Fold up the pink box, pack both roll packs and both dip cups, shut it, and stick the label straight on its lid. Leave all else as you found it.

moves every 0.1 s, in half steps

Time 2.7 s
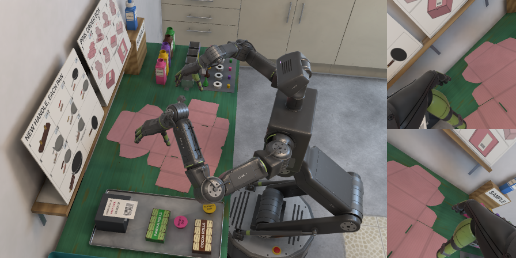C547 R504804606500600500405500530096t515488623i521606624m504606625r487607622l472604602e568787655 L470795513501600500595500469096t515512623i521394624m504394625r487393622l472396602e522789448

R502498501 L502498501
R502494501 L502492501
R502480501e500484500 L503480502e500482500
R504464500e500468500 L504464500e500466500
R504450500e500456500 L503450499e499458502
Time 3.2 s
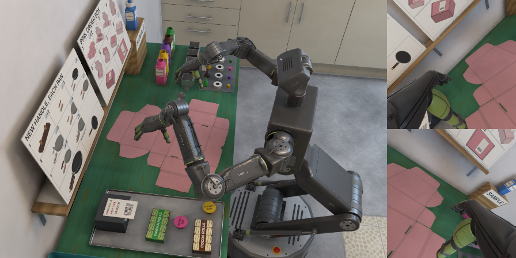C547 R504799606500600500405500530096t515488623i521606624m504606625r487607622l472604602e568784655 L470791513501600500595500469096t515512623i521394624m504394625r487393622l472396602e522785449

R502450501e498456499 L502450501e498458503
R502450501e498454499 L502450501e498454503
R502452501e500454500 L502452501e499454502
R502454501e500456500 L503454499e500456500
R502456501e500458500 L504456500e500458500
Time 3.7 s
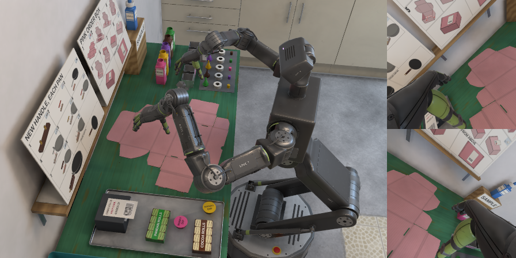C547 R504785606500600500405500530096t515488623i521606624m504606625r487607622l472604602e568771655 L470777513501600500595499469096t515512623i521394624m504394625r487393622l472396602e522773449

R503462499e502462501 L504462500e501462498
R503476499e501472503 L502474501e502470497
L502490501
hold
hold
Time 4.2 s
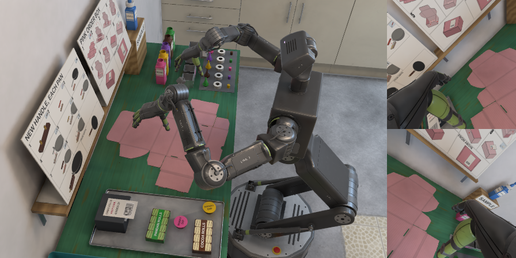C547 R504782606500600500405500530096t515488623i521606624m504606625r487607622l472604602e568765655 L470773513501600500595499469096t515512623i521394624m504394625r487393622l472396602e523767448

hold
hold
B497500502
B488499507
B474497514
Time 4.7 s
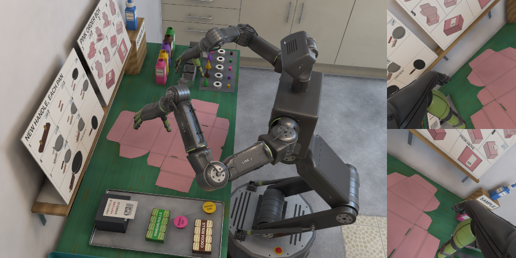C547 R505782604500600499404501529096t515488623i521606624m504606625r487607622l472604602e569765654 L473774511501600500596499471096t515512623i521394624m504394625r487393622l472396602e525767447

B460495521
B450494527
B444493531
B441492532
B443492532
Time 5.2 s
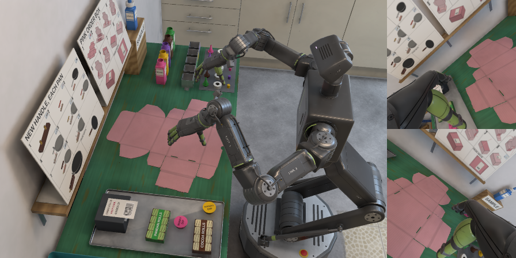C547 R529781587500600500402500518096t515488623i521606624m504606625r487607622l472604602e585765645 L507773491501600501598500481096t515512623i521394624m504394625r487393622l472396602e562767434

B449493529
B459495523
B470497516
B484498508
hold
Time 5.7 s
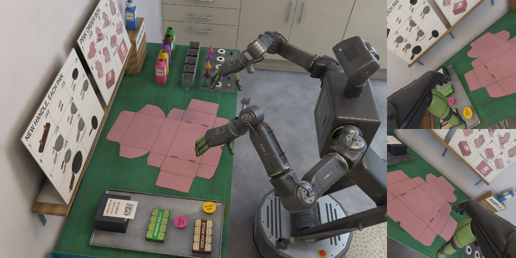C547 R544781578499600500401499512096t515488623i521606624m504606625r487607622l472604602e596765639 L528772481500600501599500487096t515512623i521394624m504394625r487393622l472396602e590767428

hold
hold
hold
hold
hold
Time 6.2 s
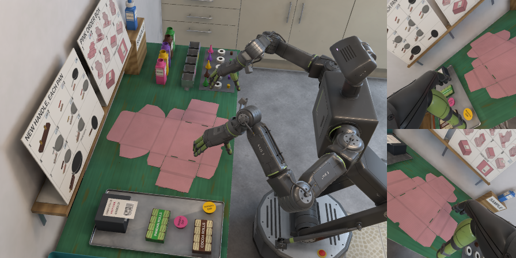C547 R543781579500600500401500512096t515488623i521606624m504606625r487607622l472604602e596765639 L527773482500600500599500487096t515512623i521394624m504394625r487393622l472396602e590767428

hold
hold
hold
hold
hold
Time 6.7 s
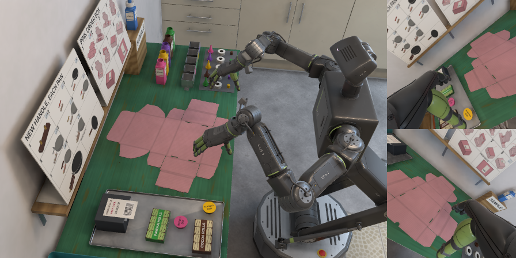C547 R542781579500600500401500512096t515488623i521606624m504606625r487607622l472604602e596765639 L526773482501600500599499487096t515512623i521394624m504394625r487393622l472396602e590767428

R504500498497500501500
R501504491492500497500
R500510486488498497500
R498512477483498496500e498510499
R500514471478500493500e498510499
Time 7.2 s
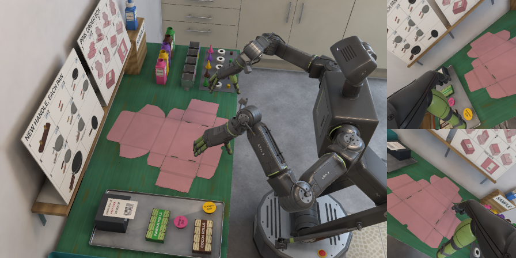C547 R542784574503599489401504511096t515488623i521606624m504606625r487607622l472604602e596767639 L527773482501600500599499487096t515512623i521394624m504394625r487393622l472396602e590767428

R500518464472500491500e498516499
R498520458468500491500e498522499
R500520452463502488500e502520501
R502520449458504484500e500524500
R501516446454506482500e500528500
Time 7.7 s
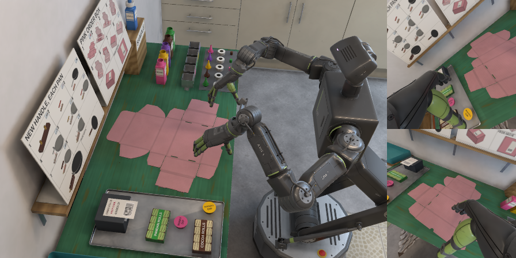C547 R542789560514589457402520509096t515488623i521606624m504606625r487607622l472604602e596772639 L527773482501600500599499487096t515512623i521394624m504394625r487393622l472396602e590767428

R500512441449508479500e499530497
R500506438444510476500e501538498
R498498441439512473500e503538499
R495494445436516470500e504538500
R489484450434520466500e504536498
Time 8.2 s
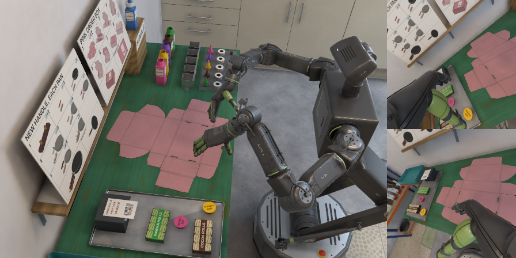C547 R541789544524553419410544502096t515488623i521606624m504606625r487607622l472604602e596782639 L526773482501600500599499487096t515512623i521394624m504394625r487393622l472396602e590767428

R482476458430522462500e505540496
R476466468428524460500e507540497
R468460479428526460500e507536497
R460454491428528460500e507532497
R457450503427528462500e507528497
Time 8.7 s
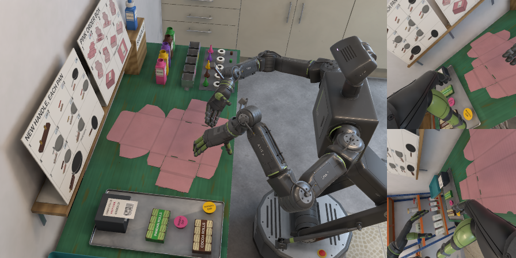C547 R531775535507476403432570478096t515488623i521606624m504606625r487607622l472604602e598791638 L527773482501600500599499487096t515512623i521394624m504394625r487393622l472396602e590767428

R454446516427528465500e506522499
R452444526429530466500e504516498
R450442537431530470500e503508499
R453444546434530474500e499502497
R454452553438532474500e498498499
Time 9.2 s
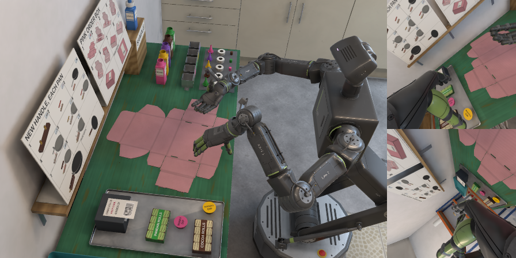C547 R516759545470426440443565450096t515488623i521606624m504606625r487607622l472604602e598794637 L527773482501600500599499487096t515512623i521394624m504394625r487393622l472396602e590767428

R456462560441534474500e497496498
R459472567444536473500e493490496
R462486573446538472500e496488500
R467502576450540470500e494486498
R472520580454542468500e493488496
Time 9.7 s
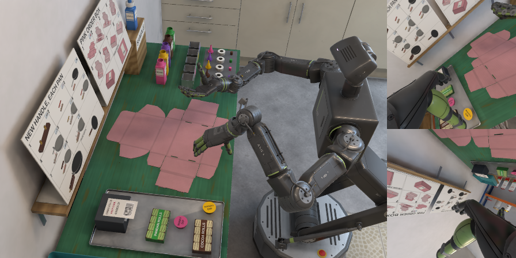C547 R504756566437422496439552441096t515488623i521606624m504606625r487607622l472604602e597791637 L527773482501600500599499487096t515512623i521394624m504394625r487393622l472396602e590767428

R478534581455544466500e493486496
R488548581461544465500e493486496
R500560581462546463500e496486500
R511570583463548462500e495490497
R521576585460550459500e495490497
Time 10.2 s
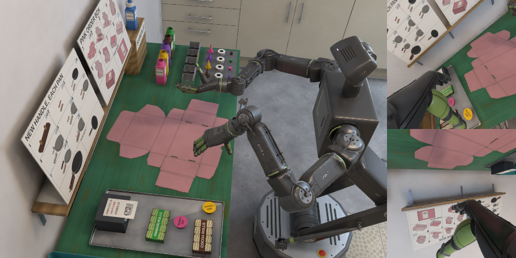C547 R501771588425451545434553448096t515488623i521606624m504606625r487607622l472604602e596788637 L527773482501600500599499487096t515512623i521394624m504394625r487393622l472396602e590767428

R534586587449552457500e497492498
R544592586432556458500e501494503
R548586574419558467500e502498504
R542572556416556479500e502502501
R532558535419550488500e503506502
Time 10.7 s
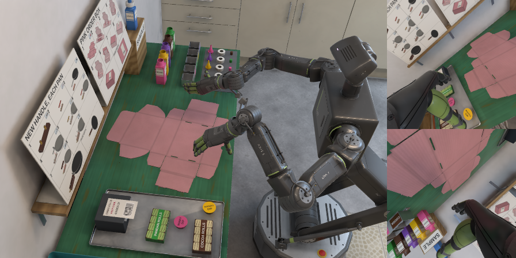C547 R514799610457526587424541450096t515488623i521606624m504606625r487607622l472604602e597787638 L527773482501600500599499487096t515512623i521394624m504394625r487393622l472396602e590767428

R524544522424546496500e503508502
R519536515429546499500e505510503
R516528508432544501500e505510503
R512520503437542502500e505510503
R509516501441540502500e505510503
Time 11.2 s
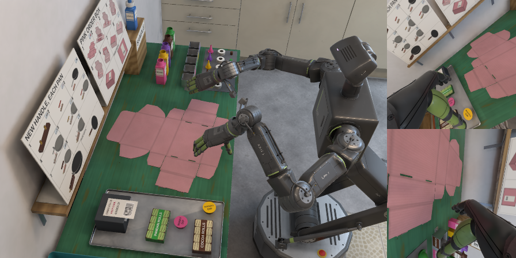C547 R519810612489577563406513468096t515488623i521606624m504606625r487607622l472604602e598790639 L527773482501600500599499487096t515512623i521394624m504394625r487393622l472396602e590767428

R506512499446538503500e506504506
R504508498451536502500e507504507
R505504496454534501500e505508503
R505502496458530499500
R504500498462528499500
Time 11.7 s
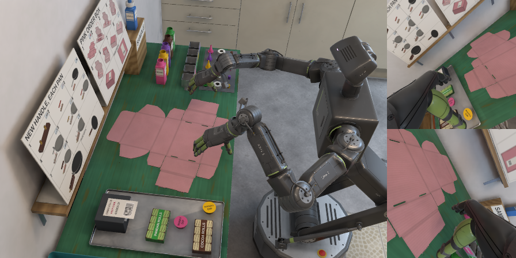C547 R520813609503597525400505495096t515488623i521606624m504606625r487607622l472604602e600792641 L527773482501600500599499487096t515512623i521394624m504394625r487393622l472396602e590767428

R502498497468524498500e503502502
R502498497474522500500
R501496498478518500500
R504498498482514498500
R503496499487512499500
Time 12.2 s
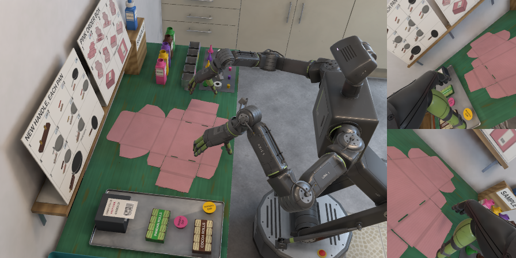C547 R520813608507600504401506511096t515488623i521606624m504606625r487607622l472604602e601793641 L527773482501600500599499487096t515512623i521394624m504394625r487393622l472396602e590767428

R503498499491508499500e501498503
hold
R502496501497500501500
hold
R502498501500500500500
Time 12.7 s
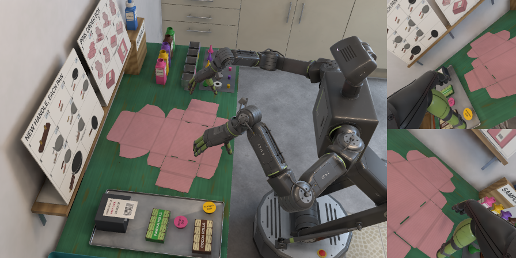C547 R520813607507600499401507514096t515488623i521606624m504606625r487607622l472604602e601793642 L527773482501600500599499487096t515512623i521394624m504394625r487393622l472396602e590767428

hold
R499500502 L494508506500502500500
R495508504 L466538519498506499500
R491518503 L442568531498510499500
R486522503 L431582536499512497500
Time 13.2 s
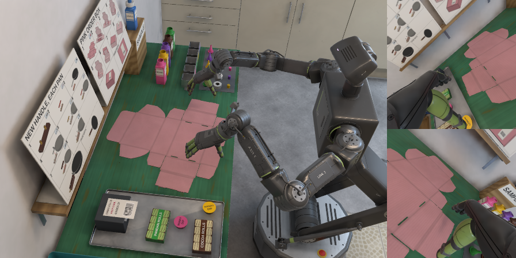C547 R519816608507600499401507514096t515488623i521606624m504606625r487607622l472604602e601794641 L518783486502600500598498482096t515512623i521394624m504394625r487393622l472396602e587770431

R487520506 L431582536499514497500
R488518504 L434580536498514499500
R490518505 L434580536498512499500
R488518504 L434580536500512500500
R488518504 L432580535500512500500e471524555
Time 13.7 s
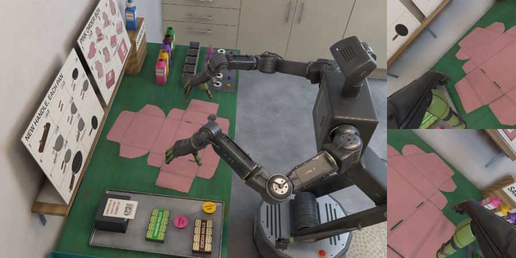C547 R514821609507600499401508514096t515488623i521606624m504606625r487607622l472604602e600795639 L499805496505600499595495470096t515512623i521394624m504394625r487393622l472396602e578779443

R488518504 L429580535498512499500e467518569
R488518504 L431578536498514499500
R490518505 L435576534499512502500
R491514503 L441566529499510502500
R496508502 L465540518499506502500
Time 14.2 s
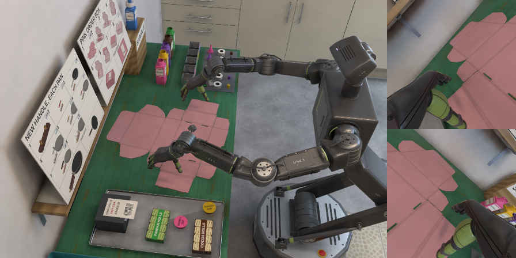C547 R511826610507600499401507514096t515488623i521606624m504606625r487607622l472604602e599797637 L482824505507600498591493460096t515512623i521394624m504394625r487393622l472396602e570783464

R500502500 L490512508499502502500
hold
L504496498
hold
hold
L503496499
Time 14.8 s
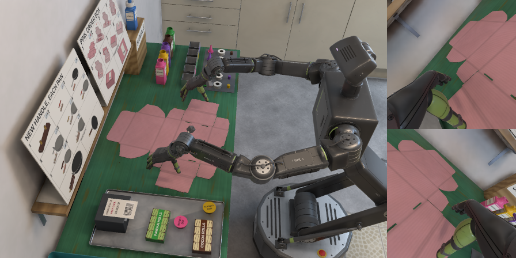C547 R511827610507600499401507514096t515488623i521606624m504606625r487607622l472604602e599797637 L481826506506600497591493459096t515512623i521394624m504394625r487393622l472396602e569783467

R503496499 L504496500
hold
hold
hold
R507530500 L508530498
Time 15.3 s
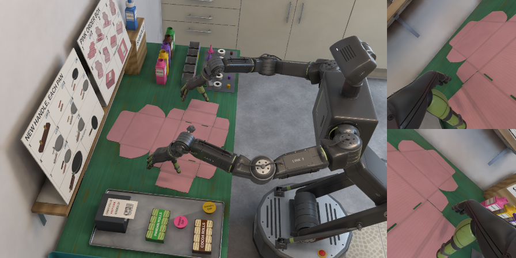C547 R511827610507600499401507514096t515488623i521606624m504606625r487607622l472604602e599797637 L481827506506600497591493459096t515512623i521394624m504394625r487393622l472396602e569783467

R511562498 L514562500
R509568497 L510568499
R504550498 L506548499
R503526499 L503524499
hold
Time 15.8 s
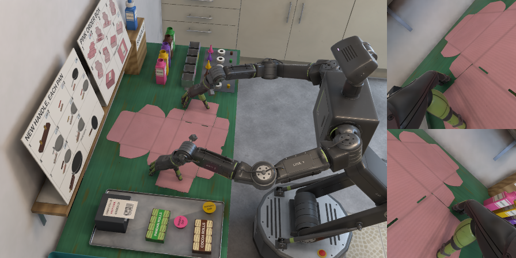C547 R512838610505600499401505514096t515488623i521606624m504607624r487607622l472604602e602803637 L482838506505600498591495460096t515512623i521394624m504393625r487393622l472396602e571790466

hold
hold
R517508492m500500502 L526506500
R531502485500498493500 L552500500499498494500m500500501e519508441
R541502484499496494500m501497502 L567498496499496494500
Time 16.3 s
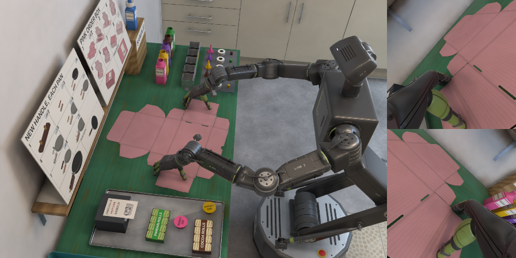C547 R515838608505600500401505513096t515488623i521606624m503612625r487607622l472604602e604804639 L488838506505600498592495461096t515512623i521394624m503391625r487393622l472396602e573792460

R547502490499494494500m502493502 L569498492500494496500m501505502
R549502494499492494500m502492502e524500525 L569500492499494497500
R548504495499492494500m501492502 L568502491499494497500m501504501
R548504495499492494500m500493501 L568502491500494496500m501504501
R548504495499492494500m500493501 L566502490500494496500
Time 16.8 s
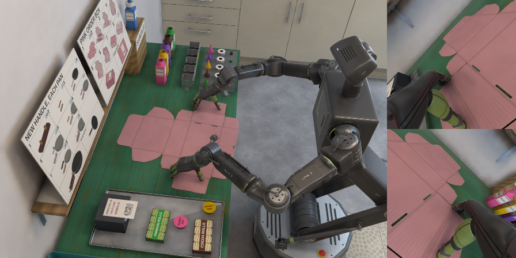C547 R527838606505600500400505507096t515488623i521606624m504608625r487607622l472604602e611805645 L505838503505600498594495466096t515512623i521394624m504393626r487393622l472396602e581794444

R548504495499492494500m500493501 L565502492499494497500
R547506494498492496500i500499500 L565502492498494496500i500501500
R547506494499492497500m500494501 L566502493499494494500m500504500
R548506495500494496500 L568502491500494496500
R548504495499496494500i501500500 L568502491e526494467
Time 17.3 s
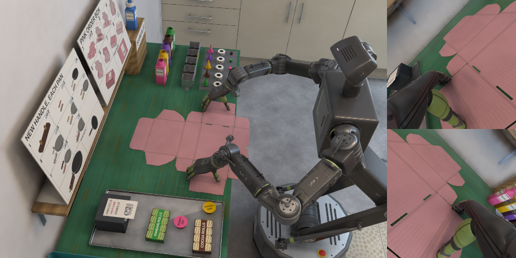C547 R537838605505600500400505501096t515488623i521605624m504606625r487607622l472604602e618805651 L520838501505600498596495472096t515512623i521395624m504394625r487393622l472396602e588795434

R548504495499496494500 L565502492499496497500
R548504495m500495501 L565502495
R544504495 L561502494499498497500
R528506497500498496500 L539500494m500502501
L516500498
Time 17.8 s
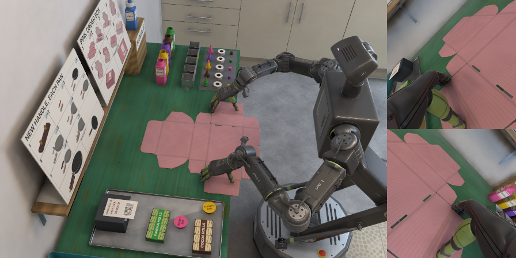C547 R547838604505600500400505498096t515488623i522606624m504606625r487607622l472604602e624805655 L535838500505600498596495474096t515512623i521395624m504395625r487393622l472396602e595795427

Ri499500500m500496501 L504502500
hold
R502500501498500496500i499499500 L502498501i500501500m500501500
R483472504491502496500i500498500 L497478505
R461444508484504499500i500498500 L492458512
R450444511475506503500i500501500m500502499 L504460531500502500500i500499500m500499500
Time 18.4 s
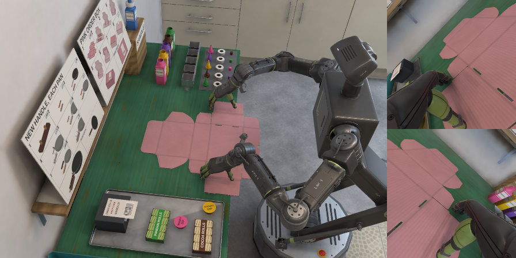C547 R543832605506600494400506499096t515488623i521603624m504602626r487607622l472604602e622803654 L534834501506600498596494474096t515512623i521396624m504396626r487393622l472396602e593793428

R450464511467508503500m500504499 L522476547501504503500m500498500
R449474510463508505500i500502500 L532488557502504504500i500499500
R449476510464508508500 L532492557502504504500
R449478510465508506500m500501500 L532496557501504503500e475504531
R450478508465508506500 L532496557501504503500
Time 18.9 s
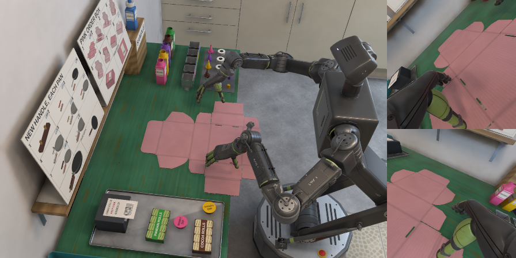C547 R528824606501593462400503505096t515488623i521606624m504606625r487607622l472604602e619804652 L541830515503600499595496470096t515512623i521394624m504394626r487393622l472396602e587795435

R448478507465508506500 L533496555501504503500
R450478508465508506500 L533496555501504503500
R450478508465508506500 L533496555502504504500
R451482506465508506500 L533496555502504504500
R455488504463506505500 L533498555501504503500
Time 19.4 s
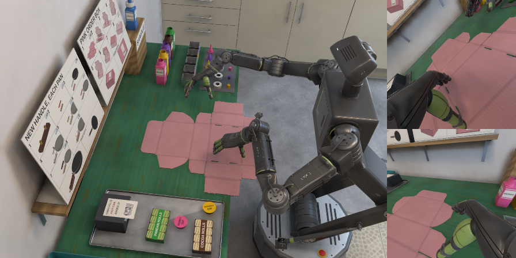C547 R515819608494577436401501510096t515488623i521606624m504606625r487607622l472604602e613807646 L548830529500600500595500467096t515512623i521394624m504394626r487393622l472396602e581798447

R458496502463504505500 L532496557501504503500
R462502499463502505500 L531496556502504504500e479504551
R466504497465502506500 L533496555502506501500
R466506497465502506500 L536498552501504503500
R466506497463500505500 L539506547501504503500
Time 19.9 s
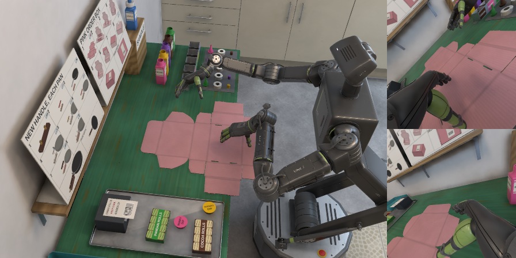C547 R503819607489547413401500512096t515488623i521606624m504606625r487607622l472604602e606810636 L558829546497600501593503464096t515512623i521394624m504394626r487393622l472396602e575800461

R467506495463500505500 L543522530
R468506494466502504500 L542532513502502501500
R483504494480502501500 L528522501
R496498495494500501500
hold
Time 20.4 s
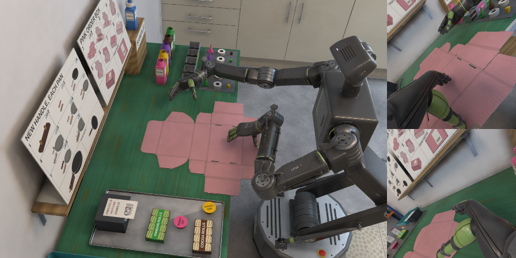C547 R496820606488525404401500512096t515488623i521606624m504606625r487607622l472604602e598808628 L565835550496600501592504462096t515512623i521394624m504394626r487393622l472396602e576805466

hold
hold
hold
L499498497
hold
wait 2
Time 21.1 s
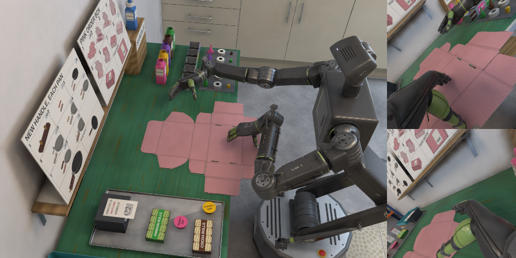C547 R496820606488526404401500512096t515488623i521606624m504606625r487607622l472604602e598808628 L565835550497600501592504462096t515512623i521394624m504394626r487393622l472396602e576805466

L502518497502500511500
L505536496505500522500
L509532497508500529500e515522488
L508518498508500532500e511516490
R502498497 L507514497507500533500e510518495
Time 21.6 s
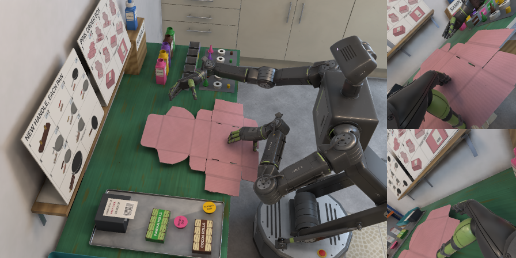C547 R496820606488526404401500512096t515488623i521606624m504606625r487607622l472604602e598808628 L565841550477597506590524463096t515512623i521394624m504394625r487393622l472396602e579809463

R502498497 L507514497504500534500
L506514499504500534500
L504514500504502534500
L504514498504502534500
L501514498504500534500e509516504
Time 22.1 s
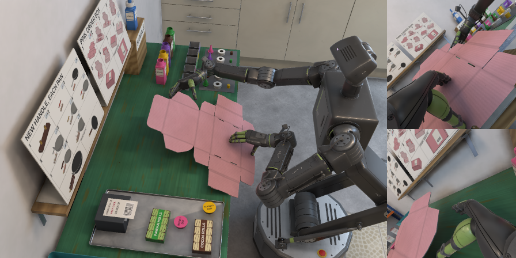C547 R496820606488526404401500512096t515488623i521606624m504606625r487607622l472604602e598808628 L565844550447584510577552464096t515513623i521394624m504393625r487393622l472396602e582815464

L501514498504500534500e509514508
R502496494 L501512498505500532500e507514507
R497496467 L501508498504500519500t501499500
R494498439
R493496426
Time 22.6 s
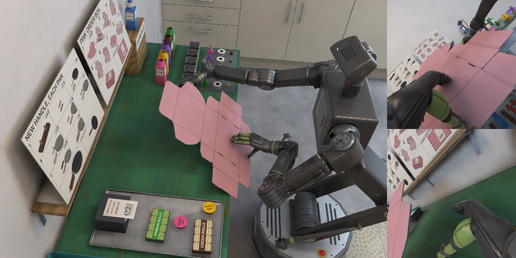C547 R496819600488526404401500512096t515488623i521606624m504606625r487607622l472604602e599810626 L564846550431571513564569466096t515513623i521394624m504393625r487393622l472396602e584818465

R493498426e500516481 Lt501499501
R491498425e499512480
R492498431 L500498500499500497500
R497498457 L498492499497500486500
R501496484 L498488499497500472500
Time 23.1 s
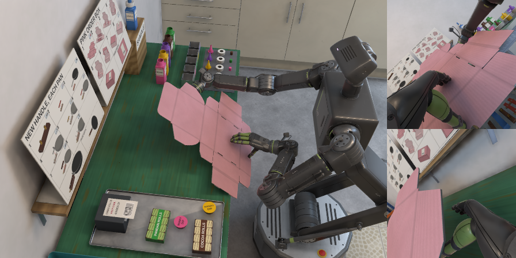C547 R493820583488526404401500512096t515488623i521606624m504606625r487607622l472604602e598814621 L564846550432573512566567466096t515512623i521394624m504393625r487393622l472396602e583817465

L498486499497498465500t500498500
R502498501 L498486499495500463500
L497486501494500465500m499501499e486476496
L496488500493500462500m500501500e486474500
L496490500493498462500t500501500e486476500
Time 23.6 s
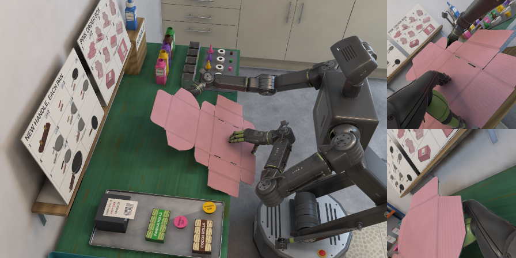C547 R493820583488526404401500512096t515488623i521606624m504606625r487607622l472604602e598814621 L565842550461592508585539463096t516511623i521394624m504394624r487393622l472396602e580812464

L497492498492498461500
L494496498492500461500
L494500498490500460500
L492508497488498459500m500501502
L494516498488498459500
